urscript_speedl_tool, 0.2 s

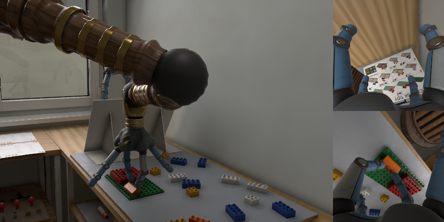R -96 409 998, 0 100 0, -52 0 85, 32, tips 0 -26 178, 144 0 159, 0 26 179, -138 0 164. L -252 216 1735, 20 97 -14, 59 0 81, 195, tips 0 110 179, 110 0 179, 0 -110 179, -110 0 179. Base. Camera 469, 0 18 98, 100 -2 0

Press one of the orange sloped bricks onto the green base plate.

speedl(in_tool([0.001, 0.006, -0.024, 0.00, 0.00, 0.00]), a=5) # right
rq_move(225) # right
set_thumb([0.000, 0.045, -0.012]) # right
set_index([0.000, 0.000, 0.000]) # right
set_middle([0.000, -0.057, -0.020]) # right
set_ring([-0.014, 0.000, -0.012]) # right
speedl(in_tool([0.000, 0.000, 0.000, 0.00, 0.00, 0.00]), a=5) # left
rq_move(0) # left
set_thumb([0.000, 0.000, 0.000]) # left
set_index([0.000, 0.000, 0.000]) # left
set_middle([0.000, 0.000, 0.000]) # left
set_ring([0.000, 0.000, 0.000]) # left
set_base([0.000, 0.000, 0.00])
